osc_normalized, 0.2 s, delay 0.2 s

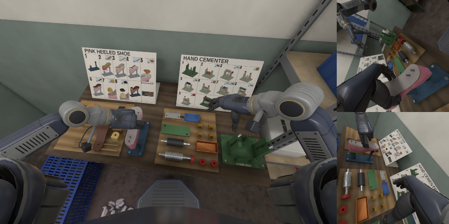R 362 -203 251, 0 0 -100, 76 64 0, 96, tips 15 -12 123, 21 106 124, 4 106 125, -13 107 122, -28 104 102. L 382 157 168, 45 -5 -89, 11 99 0, 46, tips 15 -16 124, 24 -76 125, 7 -79 125, -10 -42 56, -22 -42 51. Base. Head 0 57. Camera 103 0 697, 54 0 -84, 0 -100 0

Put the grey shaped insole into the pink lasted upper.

[0.000, 0.000, 0.000, 0.000, 0.000, 0.000, -1.00, 0.000, 0.000, 0.000, 0.000, 0.000, 0.000, 0.000, 0.000, 0.000, 0.000, 0.000, 0.000, 0.000, 0.000, 0.000, 0.000, -0.006, 0.002, 0.000, 0.000, -0.014, 0.35, 0.000, 0.000, 0.000, 0.000, 0.000, 0.000, 0.000, 0.000, 0.000, 0.000, 0.000, 0.000, 0.000, 0.000, 0.000, 0.000, 0.000, 0.000, 0.000, 0.000]
